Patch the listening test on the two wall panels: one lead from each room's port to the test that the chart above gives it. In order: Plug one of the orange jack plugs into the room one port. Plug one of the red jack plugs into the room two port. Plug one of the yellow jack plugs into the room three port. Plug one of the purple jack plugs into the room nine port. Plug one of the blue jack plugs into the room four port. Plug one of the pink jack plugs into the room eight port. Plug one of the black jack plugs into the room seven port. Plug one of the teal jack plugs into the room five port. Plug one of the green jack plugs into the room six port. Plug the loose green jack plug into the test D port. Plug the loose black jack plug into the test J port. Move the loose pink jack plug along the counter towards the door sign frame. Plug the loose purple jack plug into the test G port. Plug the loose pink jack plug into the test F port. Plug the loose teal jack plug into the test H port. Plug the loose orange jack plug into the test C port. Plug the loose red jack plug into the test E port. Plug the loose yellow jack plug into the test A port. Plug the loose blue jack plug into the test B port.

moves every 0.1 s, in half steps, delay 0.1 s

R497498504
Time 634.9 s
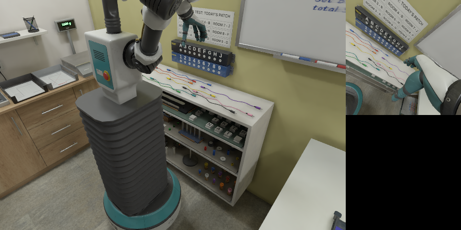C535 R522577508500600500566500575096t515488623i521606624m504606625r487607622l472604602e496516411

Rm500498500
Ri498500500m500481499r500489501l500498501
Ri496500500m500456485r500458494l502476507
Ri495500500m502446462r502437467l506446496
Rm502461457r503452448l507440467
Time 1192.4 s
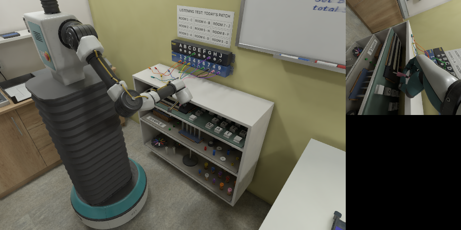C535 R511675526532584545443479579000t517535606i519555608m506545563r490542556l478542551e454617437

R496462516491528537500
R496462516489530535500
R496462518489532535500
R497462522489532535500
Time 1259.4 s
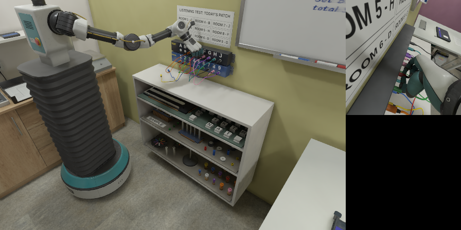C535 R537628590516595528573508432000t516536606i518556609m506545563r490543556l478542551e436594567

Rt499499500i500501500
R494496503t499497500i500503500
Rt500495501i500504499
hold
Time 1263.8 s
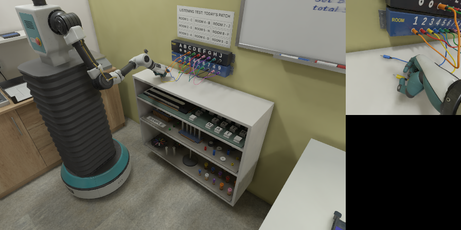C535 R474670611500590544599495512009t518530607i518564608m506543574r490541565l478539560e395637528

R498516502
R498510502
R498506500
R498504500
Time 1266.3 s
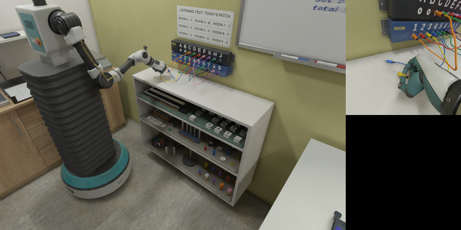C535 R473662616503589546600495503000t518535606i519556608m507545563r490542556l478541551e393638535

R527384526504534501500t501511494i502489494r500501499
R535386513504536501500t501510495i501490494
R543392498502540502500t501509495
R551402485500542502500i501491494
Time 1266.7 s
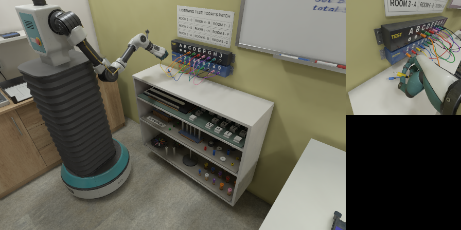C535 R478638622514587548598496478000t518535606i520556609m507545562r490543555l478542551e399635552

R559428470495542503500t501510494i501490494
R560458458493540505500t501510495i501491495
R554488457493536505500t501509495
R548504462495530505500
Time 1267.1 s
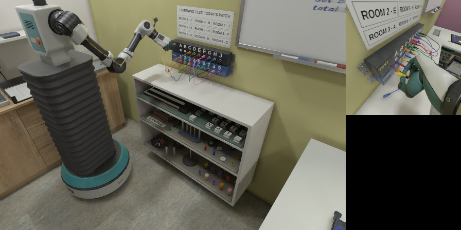C535 R491623616525589540586499450000t518535606i519556608m507545562r490543555l478542551e410626563

R536514477495522505500
R526514489497514504500
R514510500
R506504503498502500500
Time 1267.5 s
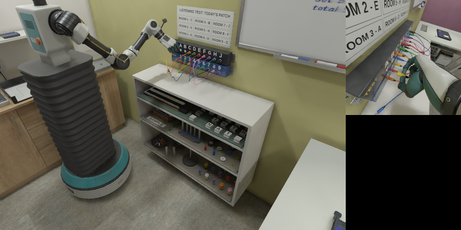C535 R501626610527591532576500435001t519535606i520556609m507545562r490543555l478542551e415622564

R500500502
hold
hold
hold
hold
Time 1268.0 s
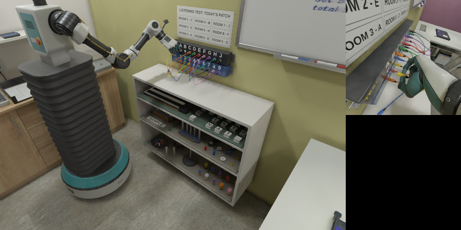C535 R502627610527591531576500435001t519535606i520556609m507545562r490543555l478542551e415621565

R496496497
R494496497
hold
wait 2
R503498505497504504500
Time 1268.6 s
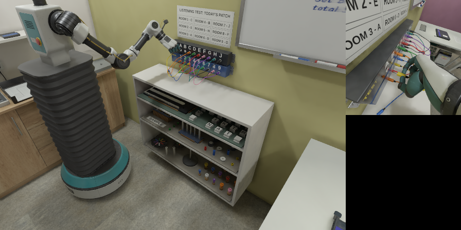C535 R501627610527591531576500435001t519535606i520556609m507545562r490543555l478542551e415621565

R507500509493506507500
R507500511493506507500
R505500509493506505500
R503498506495504503500
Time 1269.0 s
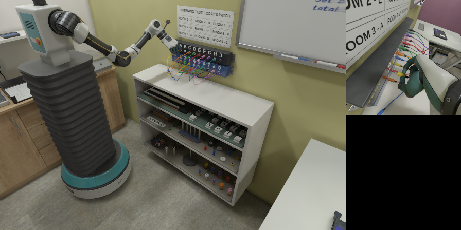C535 R503628611525593527573500432001t519535606i520556609m507545562r490543555l478542551e416618570

R503496506
R505494507
R505496507
R503496506
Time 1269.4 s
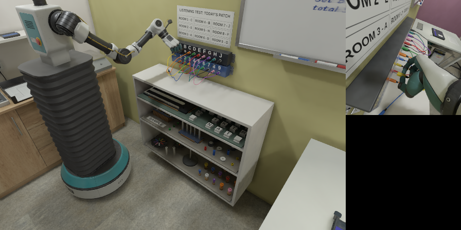C535 R504628613523594525572500431001t519535606i520556609m507545562r490543555l478542551e417616573

hold
Rt502510495
hold
hold
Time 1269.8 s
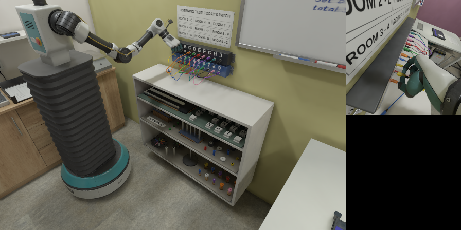C535 R505628614524594525572500431001t519535606i520556609m507545562r490543555l478542551e417615574

Rt502511494i501489494
R496494499500498500500t502512493i501489493
Ri499488492
Rt501515492i496484488
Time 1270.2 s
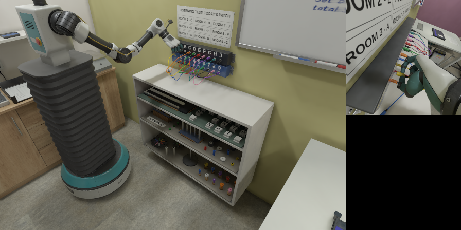C535 R505628614523594525572500431001t520535606i526556610m507545562r490543555l478542551e417615573

Rt502516491i497482486r499501500
R498494500t502512493i500487491
R500496500t503512494i502489493
R500496500
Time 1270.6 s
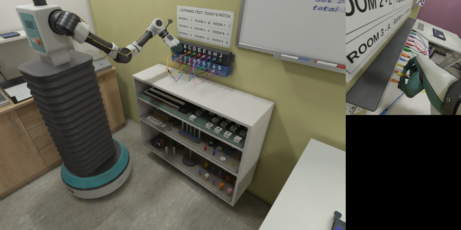C535 R505628614523594525573500432000t519535606i519556609m507545562r490543555l478542551e417615574

R499496504
R501496506t503514492i503487492
R503496506t503517490i503485490
R505496509t503519488i504483488
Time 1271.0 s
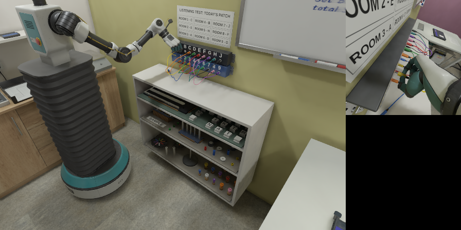C535 R505628615523594525573500432000t519535606i519556608m507545562r489543556l478542551e417614574

R505496509t504521487i505481487
R505496511t504523485i505479484
R505496511t505524483
R506496513i505478483
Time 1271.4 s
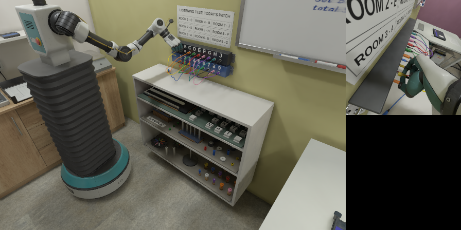C535 R506628616523594525573500431000t518536606i519556608m507545562r489543556l478542551e417613576

R506496515t505524484
R508496515
hold
hold
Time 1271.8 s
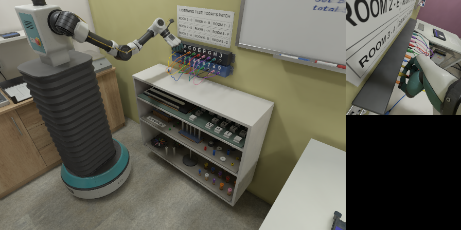C535 R507628617523594525573500431000t517536606i519556609m507545562r489543556l478542551e418612577

hold
R497496506
R494496501t505518489i504482488
Rt501507497i501493497
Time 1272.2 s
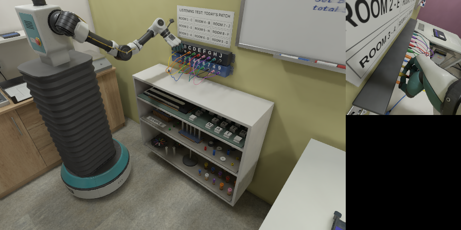C535 R507628617523594525573500431000t517536606i519556609m507545562r489543556l478542551e418612577

R494494503t500499500i500501500
Rt500496500i500503500
Rt500494500i500504499
R496498501i499505498m500499505r500498504l500498503
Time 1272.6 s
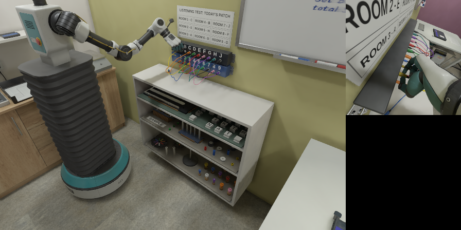C535 R507628617523594525573500432004t517534606i518560609m507545562r489543556l478542551e418613577

Rt500499500i499505498m500499506l501497505
Ri499502499m500500506r500498507l501497504
R496492497i500499500m500500506r500500504l501499504
R491478493m500499505r500500504l500500504
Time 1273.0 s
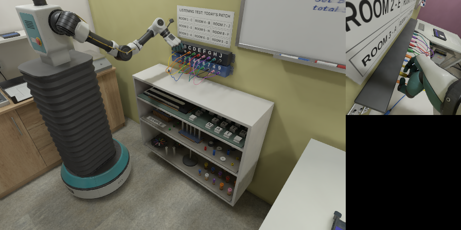C535 R507628617523594525573500432008t517531606i518564607m507545569r490541562l478539556e418613577

R481462489500498498500m500499504
R458464496497492495500r500500502
R434478507493482493500t500499500i500501500l501500501
R419514529493472493500r500499501
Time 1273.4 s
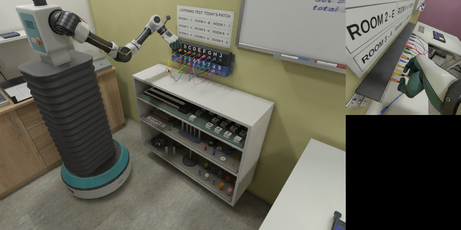C535 R501622616524594524576498435007t517532606i518563608m507543574r490541565l478539559e416614576

R419548543497468495500
R434584539498468498500
R454604526500472502500
R468616516501472504500
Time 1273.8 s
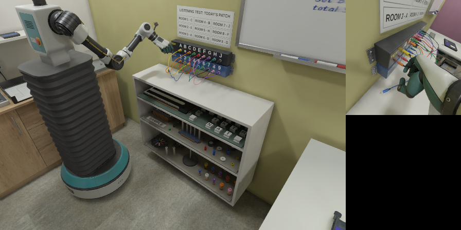C535 R486635624521594527589493454008t517531606i518564608m507544574r490540566l479539559e403626573

R478618511503470505500
R488604514508464503500
R499582522512460500500
R509550523513464496500
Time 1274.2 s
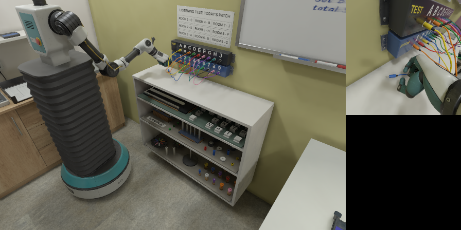C535 R482660628510593534597498477008t517531606i518564608m507544574r490540566l479539559e396633564

R515524520511470493500
R518510515509478493500
R513512510506488497500
R507510507504494499500
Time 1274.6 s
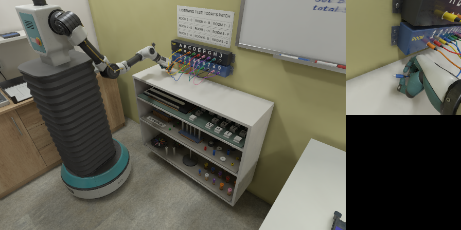C535 R485666632506590542600495497008t517531606i518564608m507544574r490540566l479539559e398634558

R501504504
R500500502
hold
hold
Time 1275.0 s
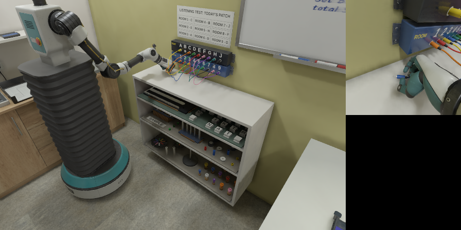C535 R486668633505590544600495498008t517531606i518564608m507544574r490540566l479539559e399634558

hold
R500500502500494500500t500501500i500498500
R502508502500486498500t501504499i501496498m500500498r500500498l500500498
R504510503500482498500t500502499i500498499m499500500r501500500l501500500
R502510500500484500500t500499501i500501501r500500501l500500501
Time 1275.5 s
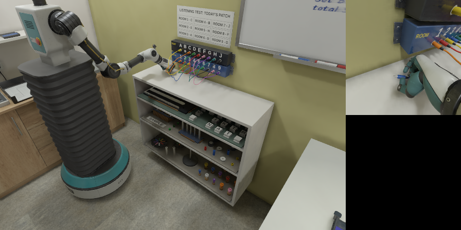C535 R487669634504590544600494503006t517532606i518562607m507544573r490540565l479539559e400633558

R500510500500490500500t500498501l500500501
R498512500m500500501
R496510499
R498504500
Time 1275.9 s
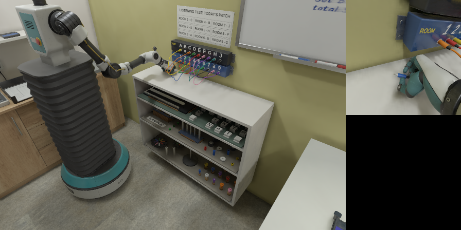C535 R487673634500590544599495511007t518531606i518563608m506543574r490540566l479539560e401633557

R498502500
hold
hold
Rt499504501i500495500
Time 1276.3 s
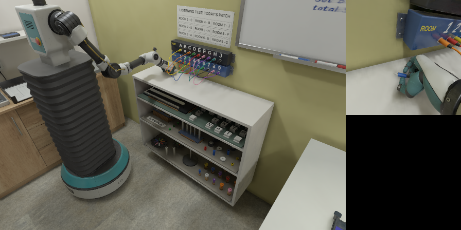C535 R487673634500590544599494511006t518532606i518563608m506543574r490540566l479539560e401633557

hold
Ri500494500
Ri501494500
Rt500501499i501496498m500500499
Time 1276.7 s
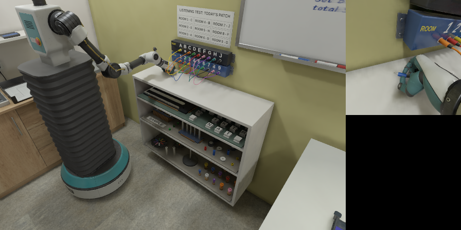C535 R487673634500590544599494511001t518535606i518559609m506543574r490540566l479539560e401633557

Rt500505497i501493495m500500497r500500497l501500498
Rt501509495i502490493
R496500499i502490495m500500497r500500497l501500497
Ri502491496m500500497r500500497
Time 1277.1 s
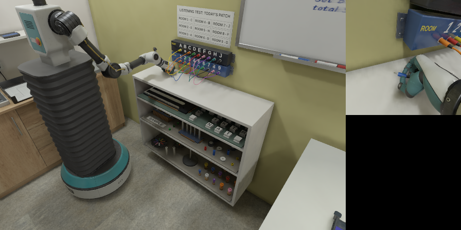C535 R487673634500590544599494511000t518535605i519556607m506543572r490540564l479539558e401633557

Rm500500497l501500497
Rt500509496m500500497r500500497
hold
R496496499t500511495i501489494m500500497r500501497l500500498
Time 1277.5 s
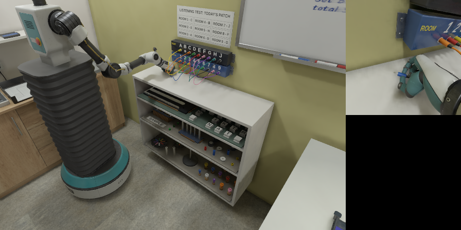C535 R487673634500590544599494511000t519535606i520556608m506543568r490540561l479539555e401633557

R487482492t501517490i502484489m500500497l500501498
R476464481500504500500
R462454467500516502500t502513493i501488492m500501498r500501498l500501499
R448454452501530506500t501510495i501491495m500501498l500501499
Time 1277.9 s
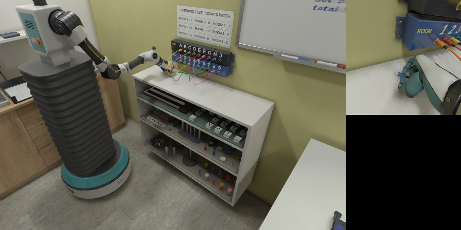C535 R485670632501590544599495510000t518535606i519556608m506543565r490540558l479540553e400634554

R443448432501536506500t501512494i502489494r500501499l500501499
R448440412501538506500t502514492i503487492m500501499r499501499l500501499
R455438399501538508500t502516491i503486491r499502499l500501499
R466440394501538508500t502517489i504484489
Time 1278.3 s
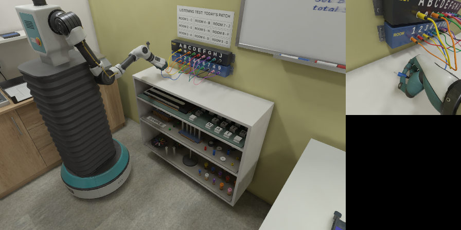C535 R474659618508589544599499485000t518535606i519556608m506545563r490542556l478541551e392639544

R479442388499536508500t502519488i504482488
R493446388499536508500
R516446399501536506500
R536446412501536506500
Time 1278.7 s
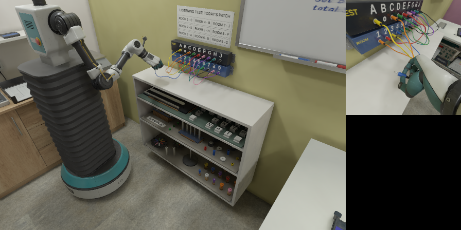C535 R470647594515590541591504459000t518535606i519556608m506545562r490543556l478542551e397635524

R556440427499538508500
R570430443499538508500
R577426482499524504500
R577432527498502502500i504483488
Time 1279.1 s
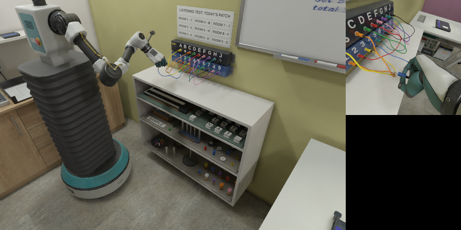C535 R482634577522590537576508435000t518535606i519556608m506545562r490543556l478542551e419614506

R572452564498492500500t501517490i503484489
R561474585498492498500t501516490i503485490
R552490590t502518488i504483488
R548500579498500498500t502519488
